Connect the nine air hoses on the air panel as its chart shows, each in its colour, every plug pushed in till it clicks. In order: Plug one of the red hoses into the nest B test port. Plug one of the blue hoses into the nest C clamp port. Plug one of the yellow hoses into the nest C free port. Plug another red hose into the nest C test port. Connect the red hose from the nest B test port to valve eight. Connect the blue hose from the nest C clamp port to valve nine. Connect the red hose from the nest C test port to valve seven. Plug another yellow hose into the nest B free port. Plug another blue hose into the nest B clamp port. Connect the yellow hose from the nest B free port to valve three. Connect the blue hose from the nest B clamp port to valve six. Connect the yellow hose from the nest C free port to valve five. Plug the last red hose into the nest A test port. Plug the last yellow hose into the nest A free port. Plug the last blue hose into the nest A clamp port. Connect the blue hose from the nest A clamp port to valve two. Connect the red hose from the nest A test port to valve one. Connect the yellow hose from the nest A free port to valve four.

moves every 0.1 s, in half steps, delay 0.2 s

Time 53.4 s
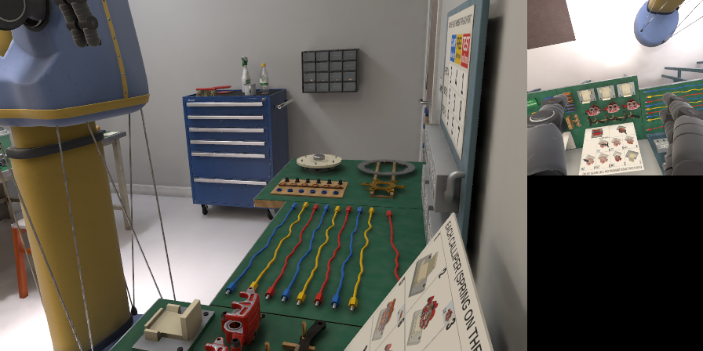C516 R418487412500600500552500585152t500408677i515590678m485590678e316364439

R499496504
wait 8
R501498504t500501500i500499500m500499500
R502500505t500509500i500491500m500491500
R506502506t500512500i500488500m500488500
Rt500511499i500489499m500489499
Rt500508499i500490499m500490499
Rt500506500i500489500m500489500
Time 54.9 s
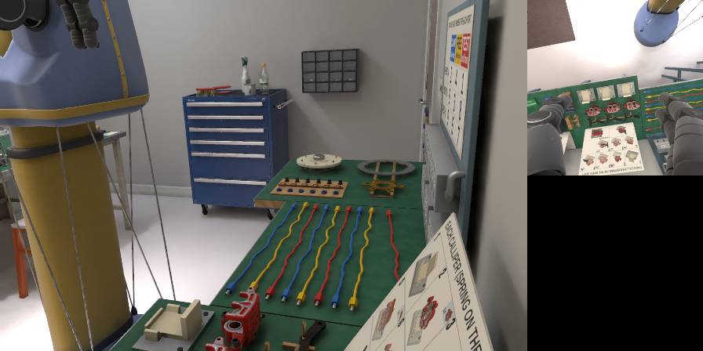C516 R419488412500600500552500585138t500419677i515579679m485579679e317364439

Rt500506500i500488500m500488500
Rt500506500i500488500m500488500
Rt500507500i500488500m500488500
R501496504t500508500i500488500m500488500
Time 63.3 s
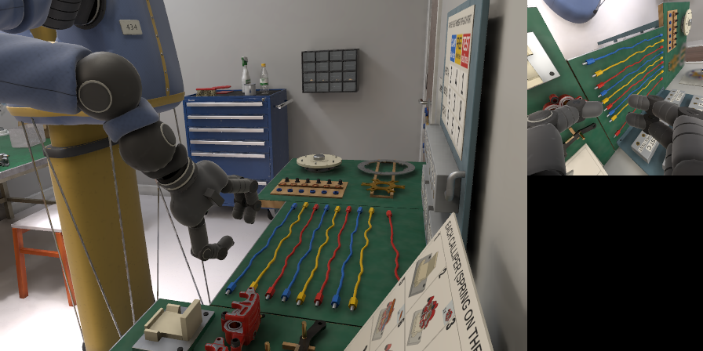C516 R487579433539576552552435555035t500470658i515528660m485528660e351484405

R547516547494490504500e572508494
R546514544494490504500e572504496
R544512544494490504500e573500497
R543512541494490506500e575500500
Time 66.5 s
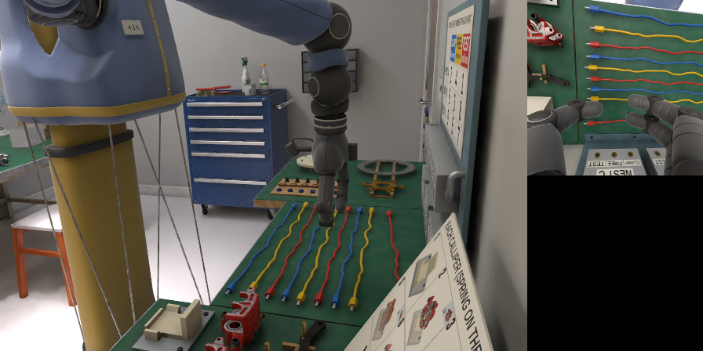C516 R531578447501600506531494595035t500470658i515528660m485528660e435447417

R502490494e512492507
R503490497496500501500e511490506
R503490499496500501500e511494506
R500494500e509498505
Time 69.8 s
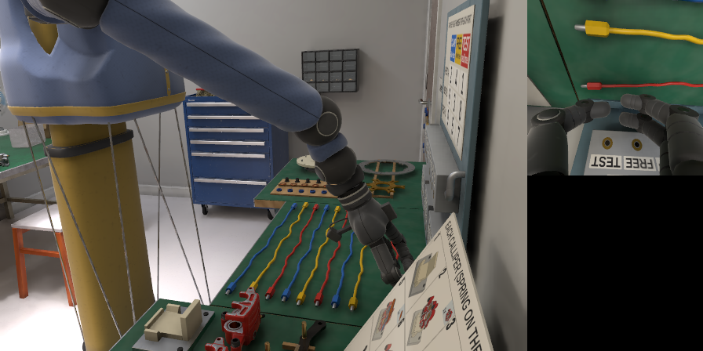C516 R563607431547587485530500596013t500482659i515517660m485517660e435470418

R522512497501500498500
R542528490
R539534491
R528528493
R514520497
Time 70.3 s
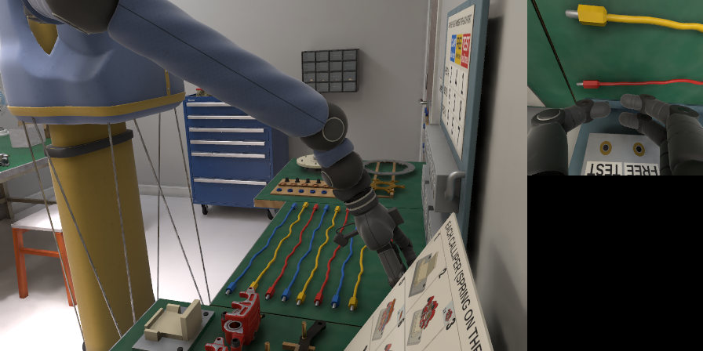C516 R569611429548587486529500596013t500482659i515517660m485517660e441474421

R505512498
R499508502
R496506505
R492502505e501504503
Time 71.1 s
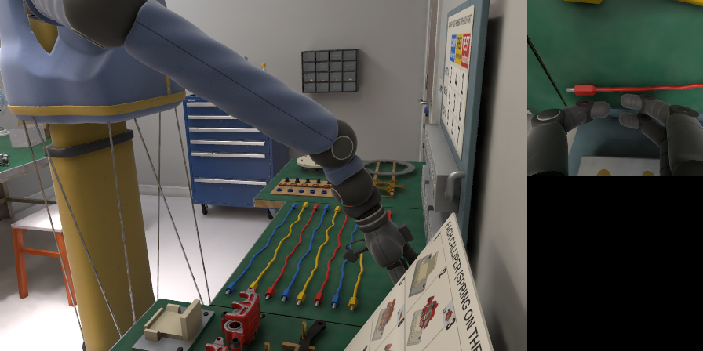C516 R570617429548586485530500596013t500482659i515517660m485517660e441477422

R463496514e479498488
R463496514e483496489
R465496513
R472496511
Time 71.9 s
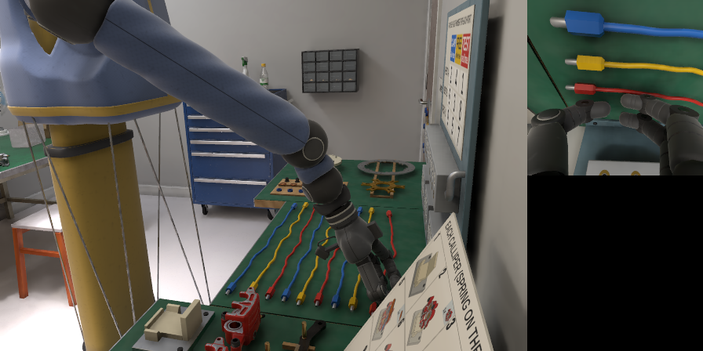C516 R557617433548586485530500596013t500482659i515517660m485517660e433475417

hold
hold
R499480502t500496500i500504500m500504500
R499464502500504500500t500489500i500512500m500511500
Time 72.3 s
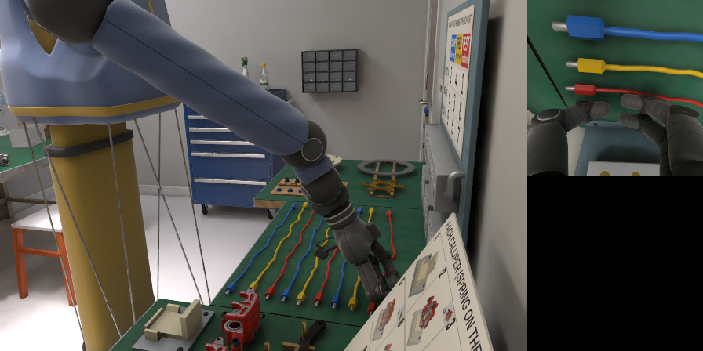C516 R557617433548586485530500596013t500482659i515517660m485517660e433475417

R497458503509518503500i500511500m500510500
R494464506521532508500i500506500e506494502
R494474506526544510500e514502507
R494486506528550510500e516508508
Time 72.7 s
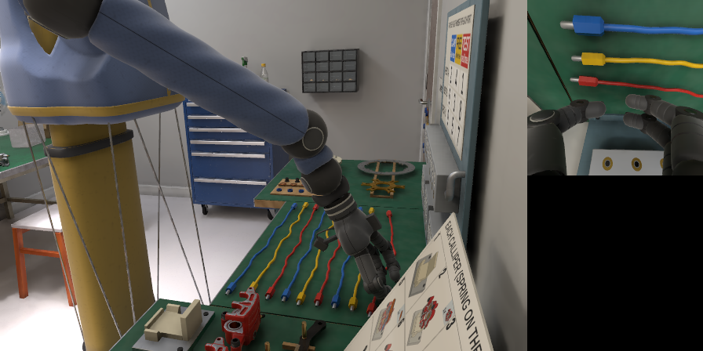C516 R557611433546588485538496592033t500472659i515527660m485527660e431473416

R489494507529554513500e521516512
R488492509527556514500e523518513
R488490509524556515500e526516516
R488494509522556516500e527520518
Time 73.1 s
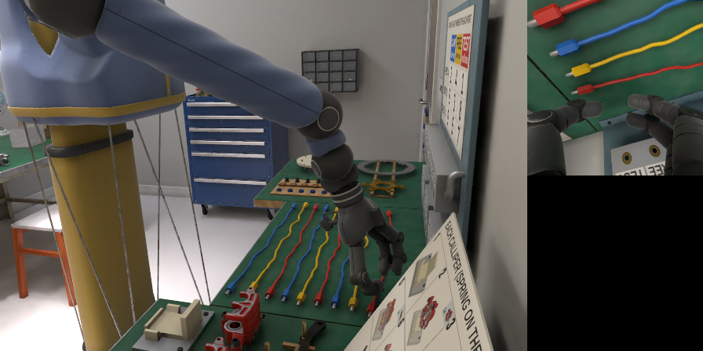C516 R554609434534594490570483570035t500471659i515528660m485528660e434474417

R489490507520558516500e529518519
R488496510519558518500e533518521
R488492509517558517500e535518521
R489492507513556517500e536516524
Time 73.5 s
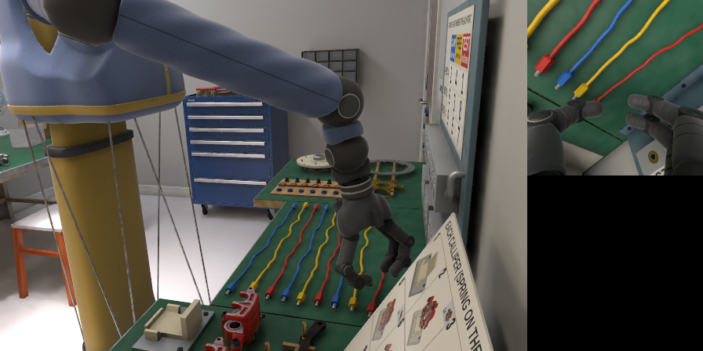C516 R551608435520598494593483531035t500471659i515528660m485528660e439477421

R489492507510554519500e537516526
R489494507508552518500e537518526
R493494508506538513500e529516521
R496496505504522508500e524508515
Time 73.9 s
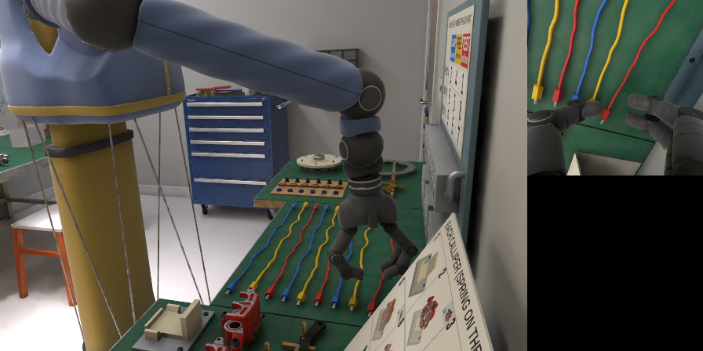C516 R549607437506600498599494489035t500471659i515528660m485528660e445480425

R497496503501510504500
R499496504499504502500
hold
R499496502
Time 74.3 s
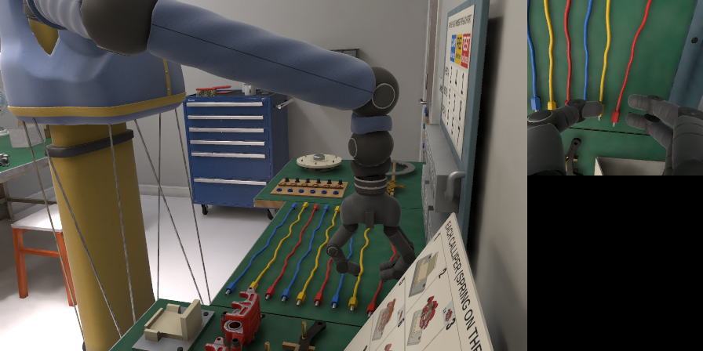C516 R548607437501600500596499474035t500471659i515528660m485528660e447480426

hold
hold
R502506501499506502500t500506500i500496500m500496500
R505518498497512501500i500490500m500489500
R508532495496518501500t500505500i500495500m500494500
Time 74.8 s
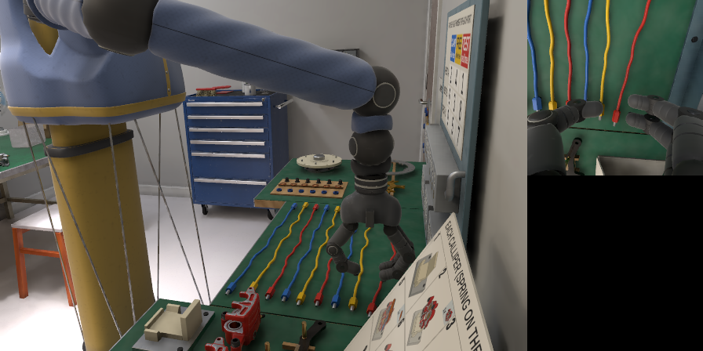C516 R548607437500600500596500472033t500472659i515527660m485527660e448481427

R508540490495520502500t500503500i500495500m500495500
R506540494497516501500i500496500m500497500
R505534498498510499500t500502500
R501524498t500504500
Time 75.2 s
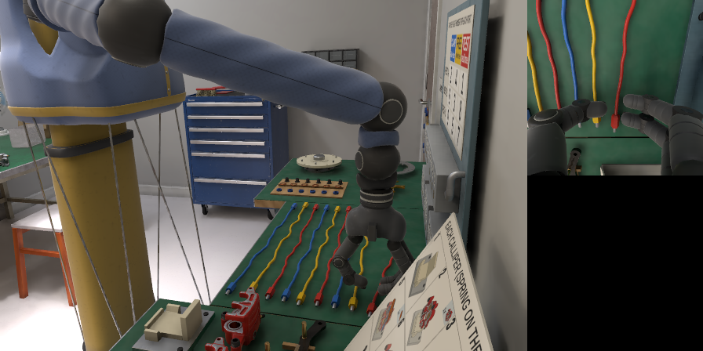C516 R550616435498600498592501460019t500477659i515519660m485519660e452487430

R497514503t500503498i500498499m500497499
R499502504498500499500t500502500i500499500m500499500
R499498502t500502499i500497499m500498499
Rt500501500i500501500m500501500
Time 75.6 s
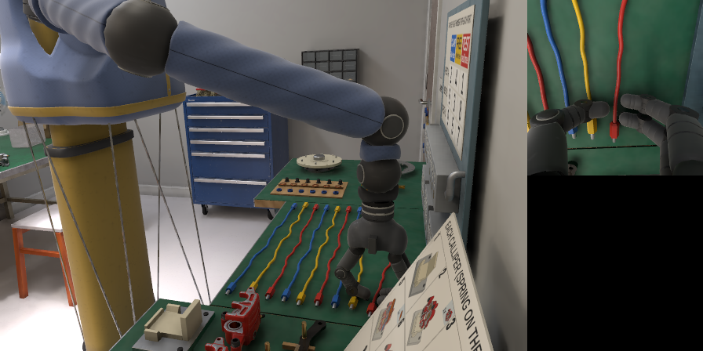C516 R550619435499600497591500458014t500480658i515517660m485517660e452489432

Rt500501500
hold
hold
R499500502t500505500i500496500m500496500
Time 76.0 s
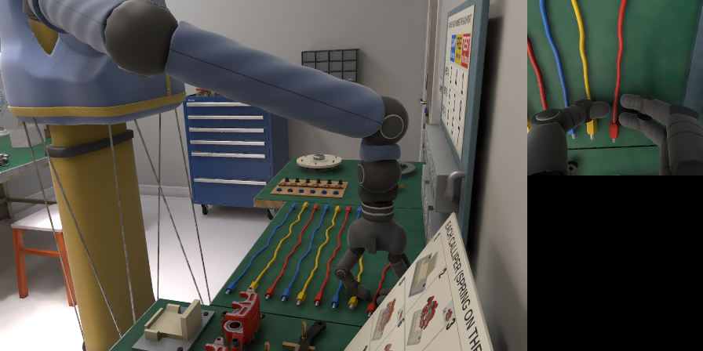C516 R550620435499600497591500458014t500481658i515517660m485517660e452489432

R499502502
Rt500505500i500495500m500496500
R499500502t500499500i500495500m500496500
Rt500499500m500496501
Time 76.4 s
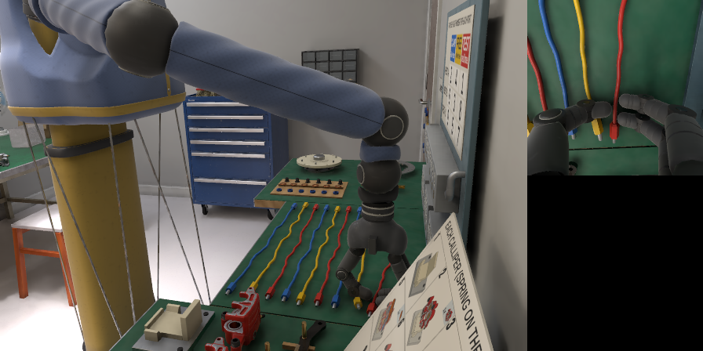C516 R550620435498600497591500458007t500484659i515514660m485514660e453489432

Ri500495500m500495500
Ri500495500m500495500
Ri500495500m500495500
Ri500495500m500495500
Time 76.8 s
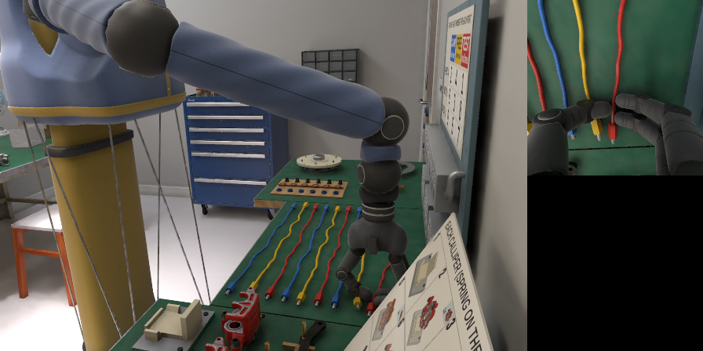C516 R550620435498600497591500458003t500483659i515508660m485508660e453489432

Rt500501500i500498500m500498500
Rt500504499i500499499m500499499
Rt500506497i500497498m500498498
R497496503500500500500t500507497i500496498m500496498
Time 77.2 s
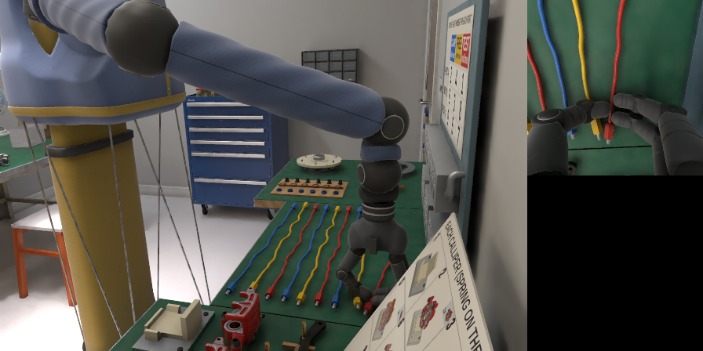C516 R550620435499600497591500458001t500482659i515507660m485506660e453489432

R497490503
R497478503i500496498
R494468504503500499500t500506497
R492458504i500496498
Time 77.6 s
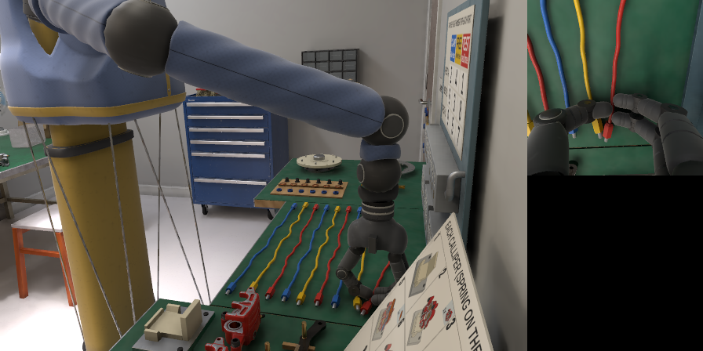C516 R550618435499600497591500458000t500484659i515506660m485506660e452489431

R492456504503500499500e491480490
R494462504503500499500e492480493
R497472503503500499500
R497484501
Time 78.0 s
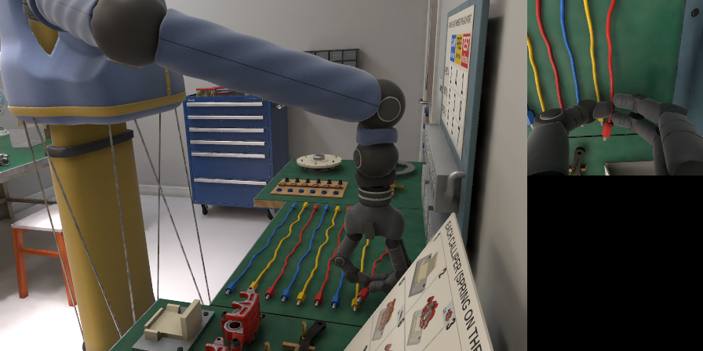C516 R549610435500600499591500458000t500485659i515506660m485506660e448484428

R499492502
hold
hold
hold
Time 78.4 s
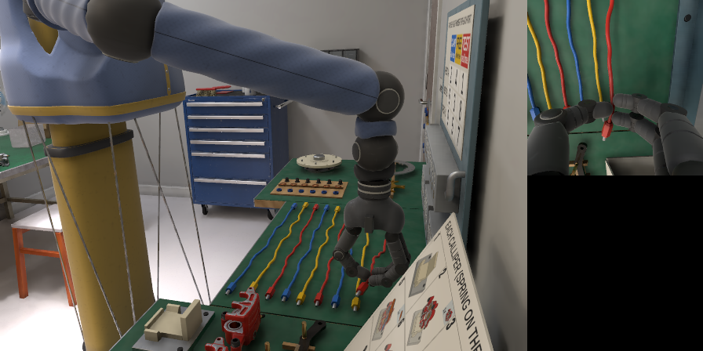C516 R549609435500600500591500458000t500485659i515506660m485506660e448483427

hold
hold
R499494504500498500500
R497484508500490500500
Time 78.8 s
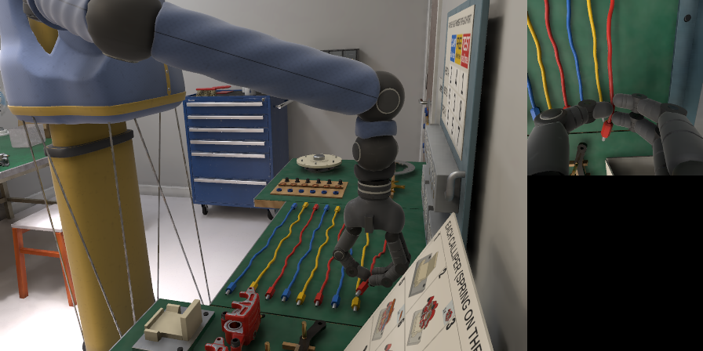C516 R549608435500600500591500458000t500485659i515506660m485506660e448483427

R493468512500480500500
R489444526500462500500
R482426543500444500500
R479412552500434500500e492442486
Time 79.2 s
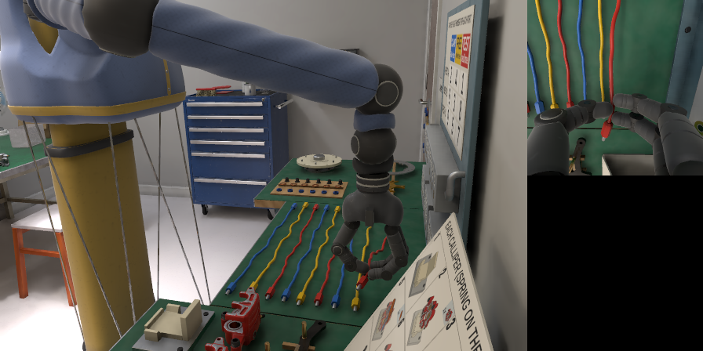C516 R548603437500600500596500473000t500485659i515506660m485506660e446479425

R476410555499432502500e493438489
R479408558501432503500e500442494
R480414561501430503500e499440497
R486422563501430503500e513414505
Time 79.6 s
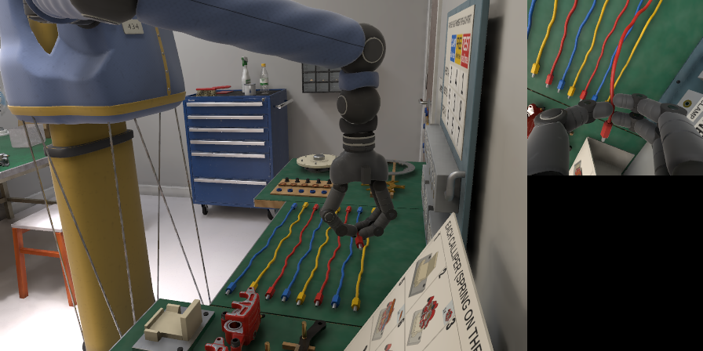C516 R543584449501600500598499522000t500485659i515506660m485506660e443466422

R494438568499430502500e529400519
R520488569498432499500e548440532
R544536567499432497500e563492542
R555568565499432497500e567536544
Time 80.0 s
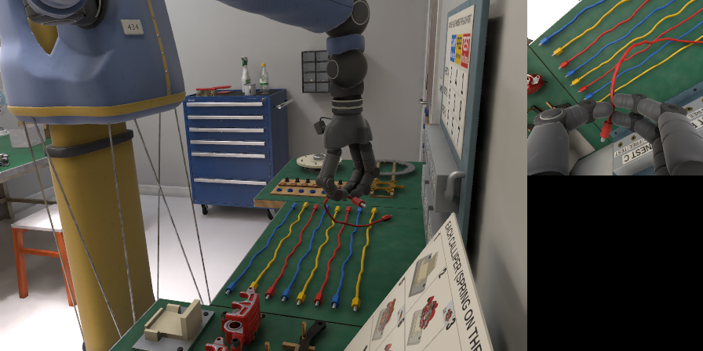C516 R543573462502600499574499567000t500485659i515506660m485506660e448449425

R561574561498432495500e565550545
R556576557496434494500
R550568550494440494500i500496498
R538548535496456494500
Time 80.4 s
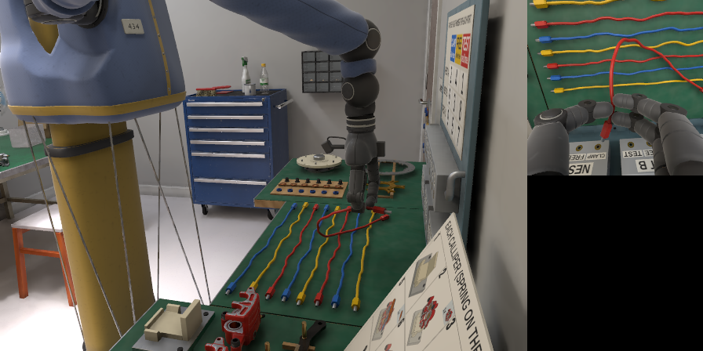C516 R555589474504600499532500595000t500485659i515506660m485506660e463456436

R527530520498472495500
R519514505499486496500
R518506498499496497500
R514500497
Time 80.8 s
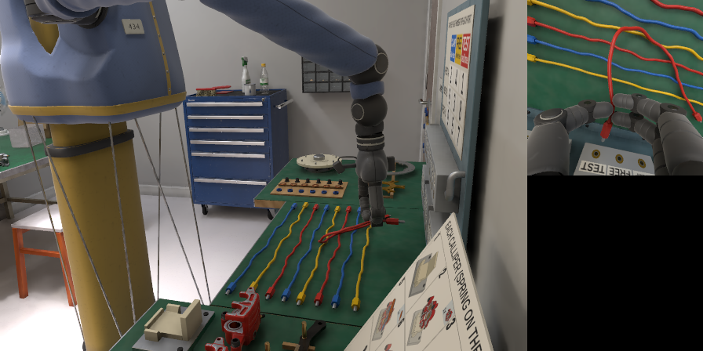C516 R562597479507600498509501600000t500485659i515505660m485506660e469460441

hold
hold
hold
hold
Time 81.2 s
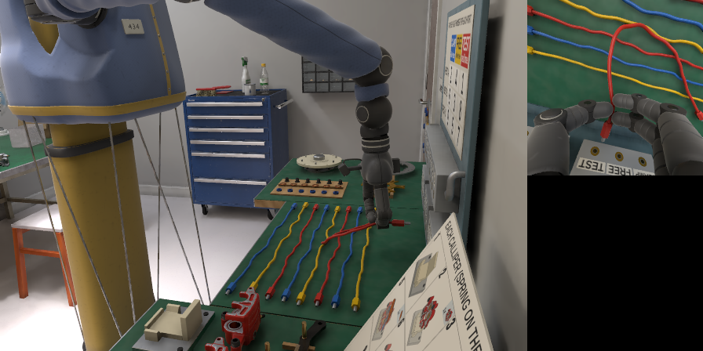C516 R564598478507600498509502600000t500485659i515505660m485506660e470460442

hold
hold
hold
hold
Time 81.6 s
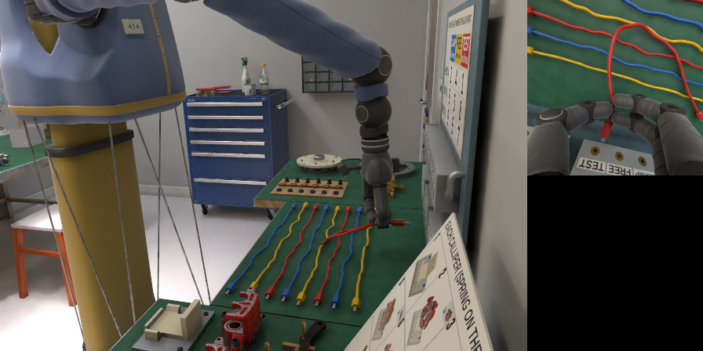C516 R564598478507600498509502600000t500485659i515505660m485506660e470460442

hold
R505496498
R514496492501498503500
R517498489
R517498489501498503500
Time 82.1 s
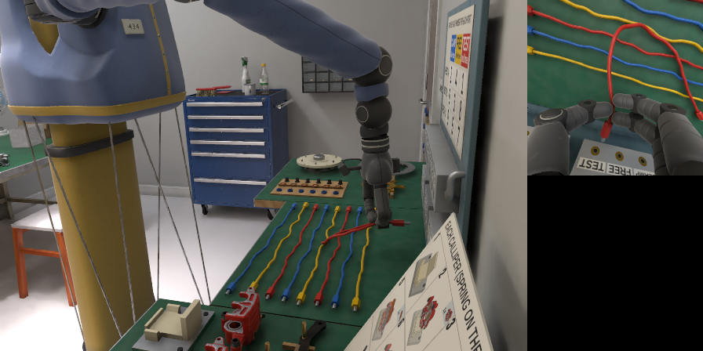C516 R565598478507600498509501600000t500485659i515505660m485506660e471461443

R514496490499498502500
R514496490499498502500
R513496494499498502500
R510496497
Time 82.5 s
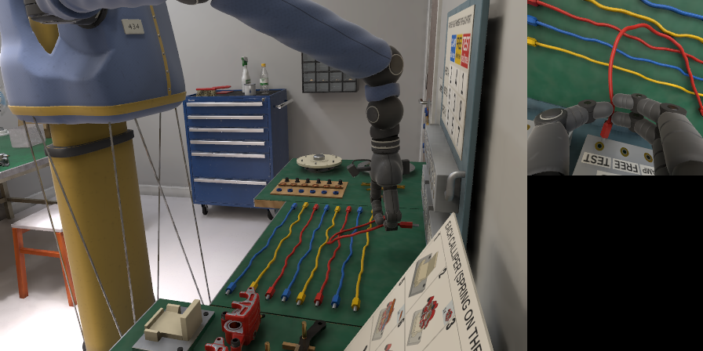C516 R568598475505600499507501600000t500485659i515505660m485506660e473461445

R509496499
R506498500
R506498502
R506496502
